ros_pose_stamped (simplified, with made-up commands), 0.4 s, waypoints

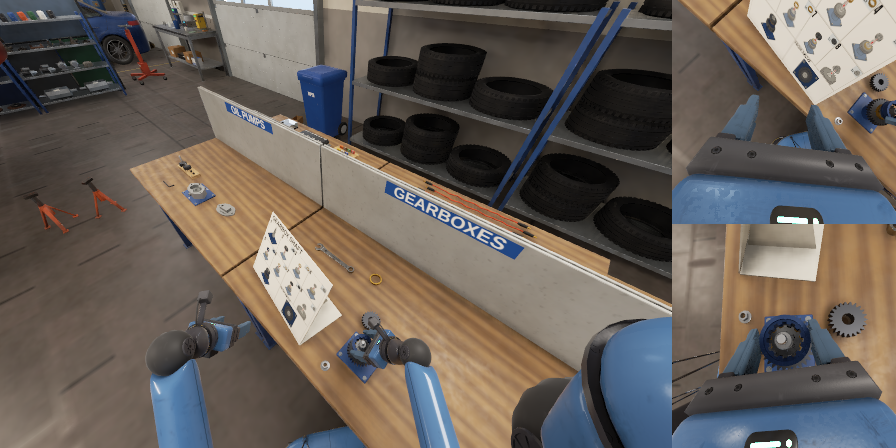R 377 -140 113, 45 44 -78, 71 -71 1, 65. L 429 219 276, 54 -19 -82, -33 -94 0, 68. Base. Camera 110 -13 947, 69 -11 -71, -16 -99 0
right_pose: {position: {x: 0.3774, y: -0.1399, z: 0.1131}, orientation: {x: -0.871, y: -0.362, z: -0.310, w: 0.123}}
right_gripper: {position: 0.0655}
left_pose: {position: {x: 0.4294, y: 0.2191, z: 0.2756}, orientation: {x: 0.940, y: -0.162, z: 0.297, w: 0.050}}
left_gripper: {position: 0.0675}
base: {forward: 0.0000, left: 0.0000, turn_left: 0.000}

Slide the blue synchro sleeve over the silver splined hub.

right_pose: {position: {x: 0.3760, y: -0.1395, z: 0.1057}, orientation: {x: -0.871, y: -0.362, z: -0.310, w: 0.122}}
right_gripper: {position: 0.0557}
base: {forward: 0.0001, left: 0.0000, turn_left: 0.000}
